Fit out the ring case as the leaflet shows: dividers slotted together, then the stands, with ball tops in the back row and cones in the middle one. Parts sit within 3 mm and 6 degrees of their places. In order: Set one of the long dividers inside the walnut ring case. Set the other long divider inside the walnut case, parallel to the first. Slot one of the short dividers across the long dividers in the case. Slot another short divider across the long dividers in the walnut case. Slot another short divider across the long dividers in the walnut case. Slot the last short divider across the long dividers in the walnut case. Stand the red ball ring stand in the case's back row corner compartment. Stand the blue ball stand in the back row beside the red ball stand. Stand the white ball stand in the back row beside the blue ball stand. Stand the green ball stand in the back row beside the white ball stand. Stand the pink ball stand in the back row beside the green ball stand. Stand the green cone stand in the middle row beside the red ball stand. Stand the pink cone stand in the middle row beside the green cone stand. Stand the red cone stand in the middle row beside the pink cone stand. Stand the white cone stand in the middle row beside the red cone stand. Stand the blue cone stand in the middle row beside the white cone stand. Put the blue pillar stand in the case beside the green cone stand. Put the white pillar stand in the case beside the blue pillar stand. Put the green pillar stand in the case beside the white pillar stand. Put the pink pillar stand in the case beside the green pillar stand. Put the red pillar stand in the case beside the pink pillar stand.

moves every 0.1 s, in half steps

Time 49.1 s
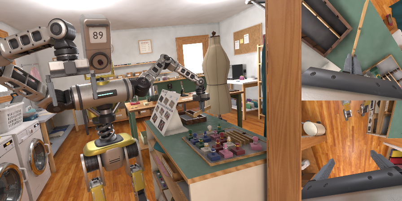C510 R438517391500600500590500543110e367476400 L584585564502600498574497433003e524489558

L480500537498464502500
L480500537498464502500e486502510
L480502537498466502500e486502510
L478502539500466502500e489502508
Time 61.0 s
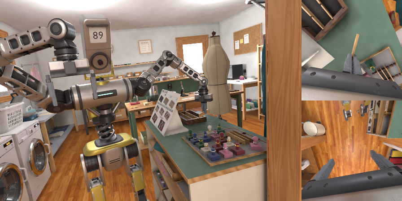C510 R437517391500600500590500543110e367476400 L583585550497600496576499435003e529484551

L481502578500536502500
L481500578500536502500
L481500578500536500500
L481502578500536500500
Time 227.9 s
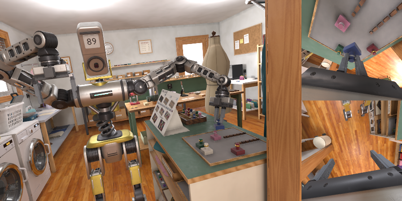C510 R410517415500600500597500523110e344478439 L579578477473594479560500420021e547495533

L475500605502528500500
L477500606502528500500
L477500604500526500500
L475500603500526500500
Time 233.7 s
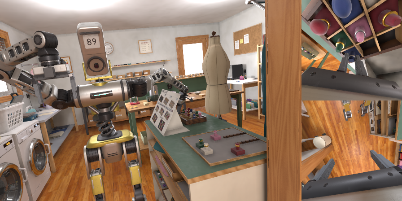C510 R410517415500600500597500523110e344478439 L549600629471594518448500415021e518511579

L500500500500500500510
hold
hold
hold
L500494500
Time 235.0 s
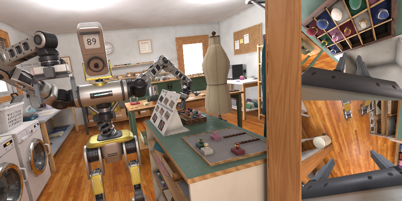C510 R410517415500600500597500523110e344478439 L554585602468593515459500409031e520490569

L521502392500476502500
L521500392499476504500
L521500392499476504500
L521500394500476502500
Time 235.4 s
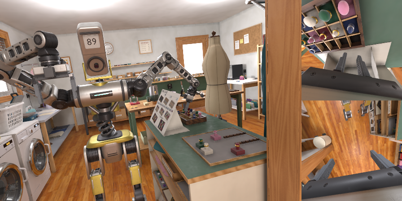C510 R410517415500600500597500523110e344478439 L558585578464593509476500403031e526485559

L521500394500476502500
L521500392500476502500e521498473
L521500392500476502500
L521500394497476504500
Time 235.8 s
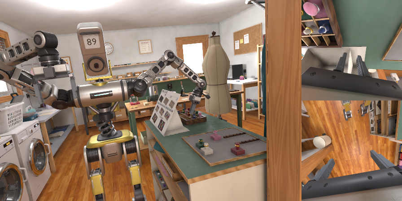C510 R410517415500600500597500523110e344478439 L563584554461592503494501400031e531484552

L521500394497476504500
L523500392500474502500
L521500392500474502500
L521500394498476502500
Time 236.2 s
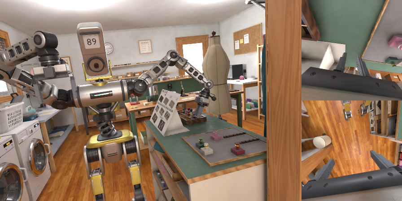C510 R410517415500600500597500523110e344478439 L567584530459591495513500401031e537485545

L523500394498476502500
L523500392499476504500
L521500392499476504500
L521500392498476502500
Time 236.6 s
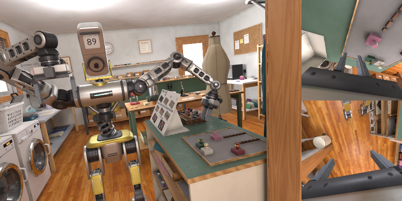C510 R410517415500600500597500523110e344478439 L572584506459590487531501405031e542489538

L523500394498476502500
L523500394498476502500
L521500392498476502500e524540477
L519498392498476502500
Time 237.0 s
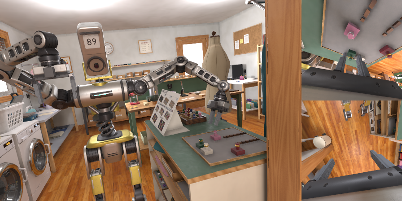C510 R410517415500600500597500523110e344478439 L577584482460589479548500412031e548497532

L511498392498474502500
L494500396498476502500
L464500407498480502500
L435502427498484500500
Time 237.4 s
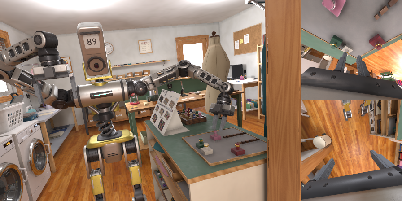C510 R410517415500600500597500523110e344478439 L572584461463589472562501422031e551503526

L415504452498488500500
L415512472
L443524487
L472530496500498500500
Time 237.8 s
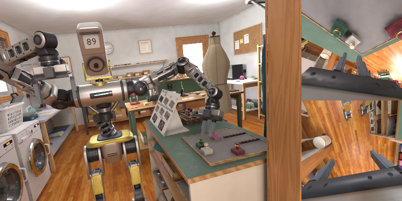C510 R410517415500600500597500523110e344478439 L557588455465588470565500424031e550499526

L490518498
hold
L500500502
hold
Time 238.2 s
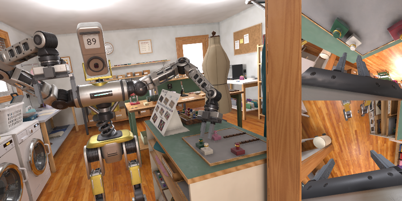C510 R410517415500600500597500523110e344478439 L556590455465588469566500425031e550499525

hold
L500514500
L500528502
L500540502
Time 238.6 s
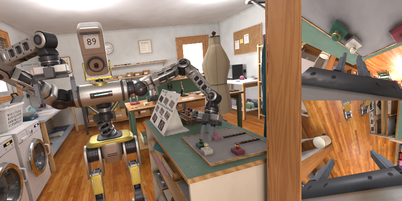C510 R410517415500600500597500523110e344478439 L556594456465588469566500425031e551501525

L500544500
L500536500
L500522500
L500510500
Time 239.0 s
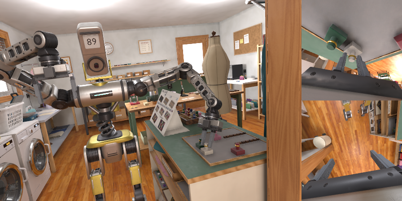C510 R410517415500600500597500523110e344478439 L556601456465588469566500425031e552507525

hold
hold
L500500500
L500500500500500500469
hold
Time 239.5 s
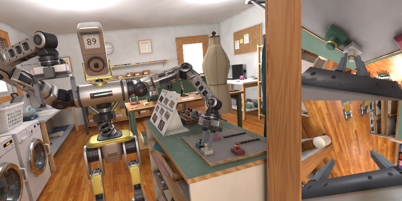C510 R410517415500600500597500523110e344478439 L556601455465588469566500425021e552508525

hold
hold
L500496500
L500478500
L500452500
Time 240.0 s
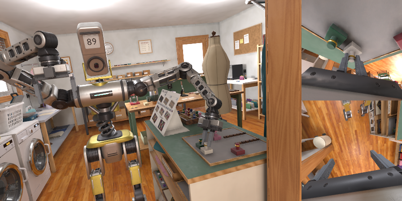C510 R410517415500600500597500523110e344478439 L556599455465588469566500425021e552506525

L506426501
L515412505
L545422511500504500500
L571446522500508500500
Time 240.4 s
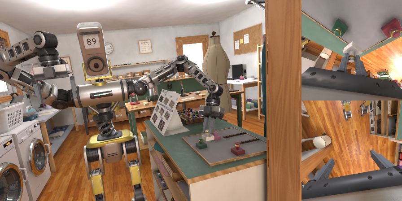C510 R410517415500600500597500523110e344478439 L561582457465589470565500424021e548496526

L583474538500514502500
L578494557500520502500
L550502581500526500500
L518500600500532498500
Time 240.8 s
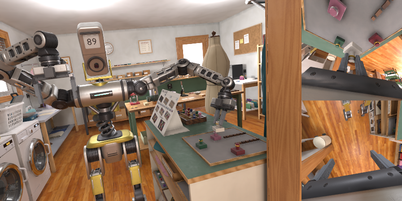C510 R410517415500600500597500523110e344478439 L577578469460588475553500415021e550501528

L497500607500534498500
L485500609502532500500
L479502608502532500500
L477500608502534500500
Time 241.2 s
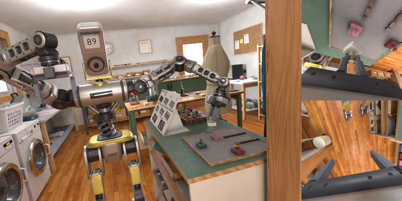C510 R410517415500600500597500523110e344478439 L575578493455588485531499405021e546494535

L476500610502534500500
L476500610502532500500
L479500608500532500500
L479500606500534500500
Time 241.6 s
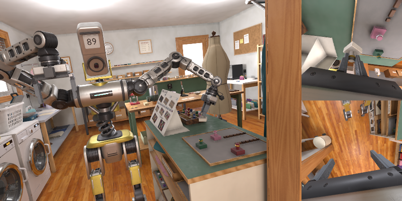C510 R410517415500600500597500523110e344478439 L570578517453588497506499400021e541488541

L479500608502534500500
L479500608502532500500
L479500606500532500500
L479500606500532500500
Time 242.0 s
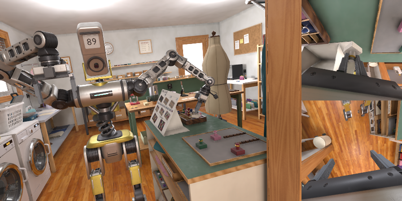C510 R410517415500600500597500523110e344478439 L565578541454588509481499402021e535484547

L481500608502532500500
L481500606502532500500
L481500606500534498500
L481498606500534498500
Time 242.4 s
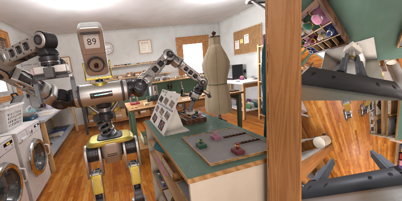C510 R410517415500600500597500523110e344478439 L561578565458588520457500410021e530482552

L481498606500532500500e472500534
L481500606502532500500e472504536
L481500606502530500500
L481500606500528500500
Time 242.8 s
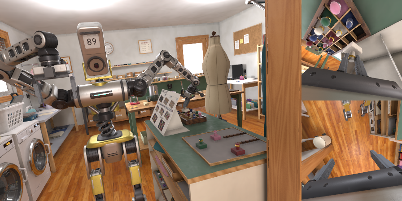C510 R410517415500600500597500523110e344478439 L557578589464588530436500423021e523482560

L481502604500522500500
L480510602502514500500
L482532590502508498500
L486550573
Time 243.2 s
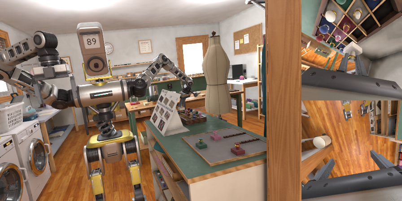C510 R410517415500600500597500523110e344478439 L552582611468588534428500431021e520488568

L494554539
L500546512500500500500
L502524500
L500508498
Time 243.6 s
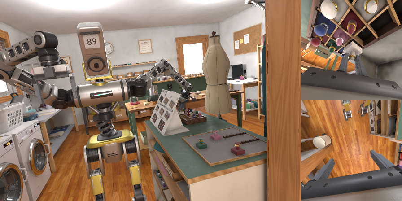C510 R410517415500600500597500523110e344478439 L552591617468588534427500431021e521496571

hold
hold
hold
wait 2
L502502500
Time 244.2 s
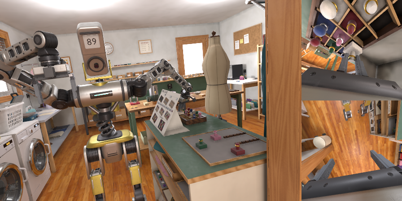C510 R410517415500600500597500523110e344478439 L552591617468588534427500431021e522496571

L502506500
L500510498
L500510500
L500510500
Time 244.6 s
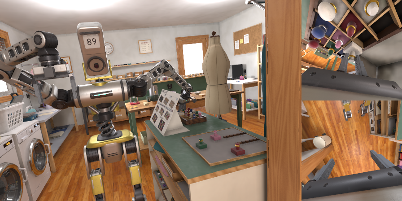C510 R410517415500600500597500523110e344478439 L552593617468588534427500431021e522497571

L500510500
L500510500
L500510500
L500510500
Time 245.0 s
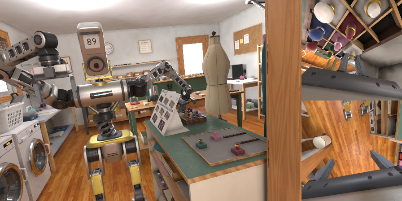C510 R410517415500600500597500523110e344478439 L552596617468588534427500431021e523498571

L500512500
L500512500
L500510500
L500510500
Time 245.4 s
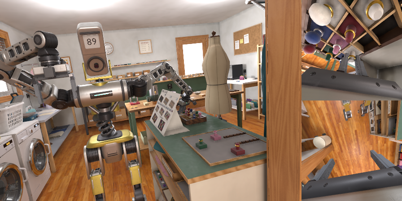C510 R410517415500600500597500523110e344478439 L552598617468588534427500431021e523500572

L500510498
L500508498
L500506500
L500504500
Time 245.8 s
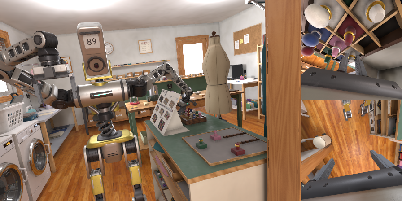C510 R410517415500600500597500523110e344478439 L552600617468588534427500431021e524501572

hold
hold
L500502500500500500510
hold
hold
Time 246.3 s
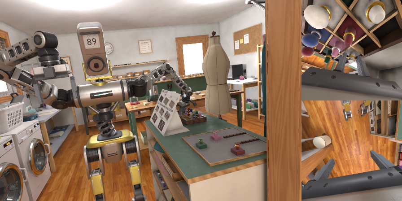C510 R410517415500600500597500523110e344478439 L552600617468588534427500431031e524502572

hold
L500488500
L500466500
L504446488e485460494
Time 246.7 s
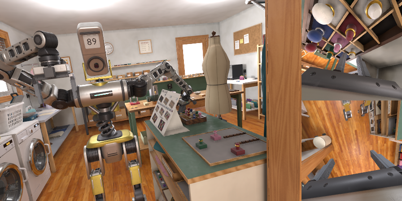C510 R410517415500600500597500523110e344478439 L552595616468588534427500431031e523499571

L511432467e484448485
L517440444498502498500
L527466417496504497500
L534488402494506497500
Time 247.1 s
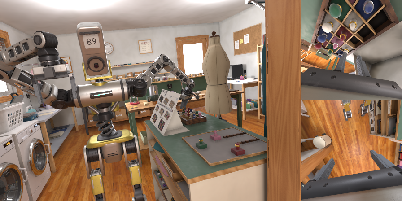C510 R410517415500600500597500523110e344478439 L557584602470589533426500433031e522488566

L535500398495508495500
L535502398493510495500
L535502398491510494500
L534502400491510492500e509492483
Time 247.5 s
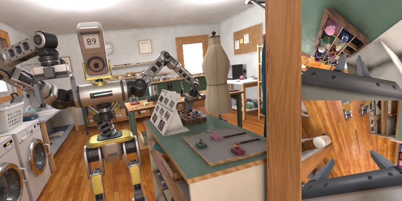C510 R410517415500600500597500523110e344478439 L564585579477592531421500439031e525483559

L535502398491510492500e513496484
L535500398491510494500e517500480
L535500398491510494500e522504479
L533502398491508494500e522506479
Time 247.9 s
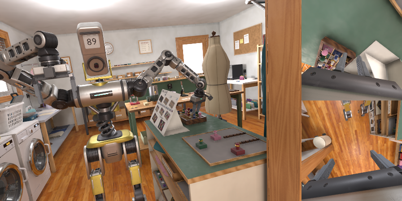C510 R410517415500600500597500523110e344478439 L572585556483595526416500445031e529483555

L533502398491508494500e526512480
L535502398491510494500
L535500398491510494500
L535500398490510496500
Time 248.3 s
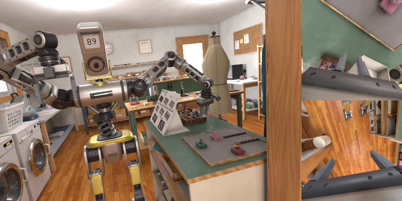C510 R410517415500600500597500523110e344478439 L579585533489597521413500451031e535486550

L535500398490510496500
L533502398491510494500
L533502398491510494500
L533500398491510494500
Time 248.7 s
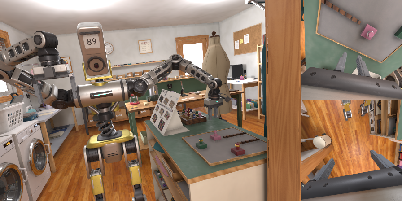C510 R410517415500600500597500523110e344478439 L586585510493599515409500458031e542492543

L531500398490510496500
L518500398490510496500
L500502397490510496500e524548477
L473502404491510494500
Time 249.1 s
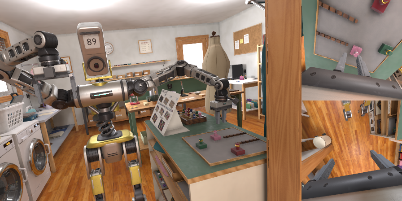C510 R410517415500600500597500523110e344478439 L588585487497600508406500465031e549503536

L442500422489510494500
L416498442490510496500
L403498460490508498500
L401504470492506499500
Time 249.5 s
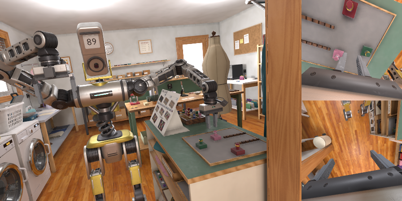C510 R410517415500600500597500523110e344478439 L569585475500600501404500472031e548501537

L403510476496504499500
L422520483
L457530489
L483528495
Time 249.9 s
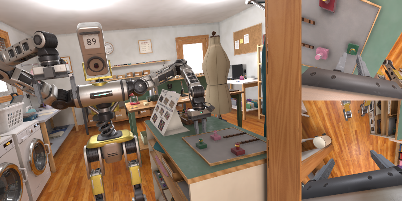C510 R410517415500600500597500523110e344478439 L555590472500600500404500473031e548501536

hold
hold
hold
hold
L500502500
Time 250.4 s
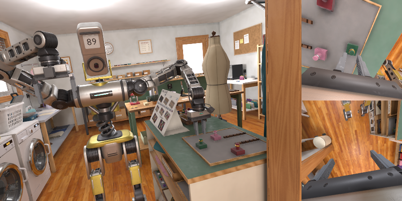C510 R410517415500600500597500523110e344478439 L555591472500600500404500473031e549502535

hold
hold
hold
L500512500500502500500
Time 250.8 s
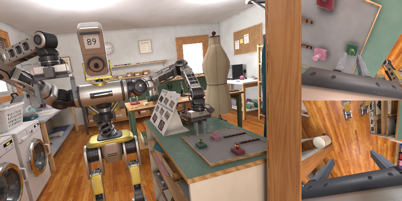C510 R410517415500600500597500523110e344478439 L555591472500600500404500473031e549502535

L500526500500504500500
L500540500
L500544498498502500500
L500534500
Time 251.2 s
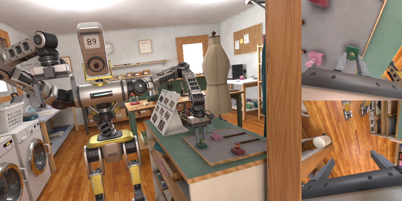C510 R410517415500600500597500523110e344478439 L555600472500600500403500475031e550506534

L500522500
L500510500
hold
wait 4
L502498500
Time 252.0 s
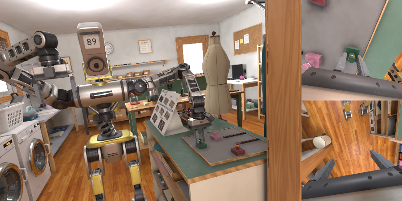C510 R410517415500600500597500523110e344478439 L555602472500600500403500475031e551508533

hold
hold
hold
L500500500500500500469
hold
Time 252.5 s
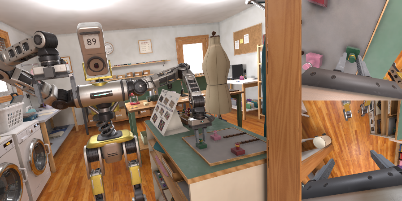C510 R410517415500600500597500523110e344478439 L555601472500600500403500475026e551507533

hold
hold
L500488500
L498468500
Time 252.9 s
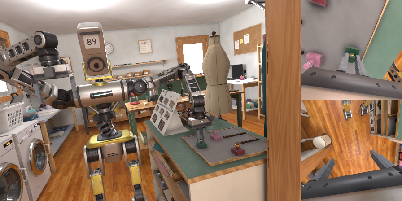C510 R410517415500600500597500523110e344478439 L555600472500600500403500475021e551507533

L502440500
L510416504
L531416507502498500500
L563436514502494500500
